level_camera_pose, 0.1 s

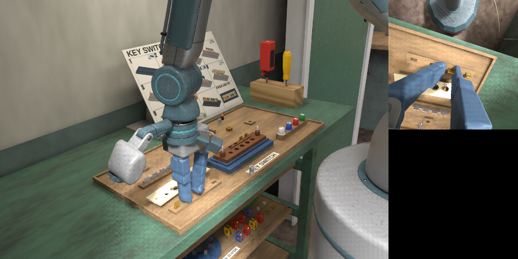R -40 415 608, 0 100 0, -68 0 -73, 18. Camera 442, -2 40 92, 100 6 0
R490604402500600500432500427018

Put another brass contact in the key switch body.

R490604402500600500432500427007
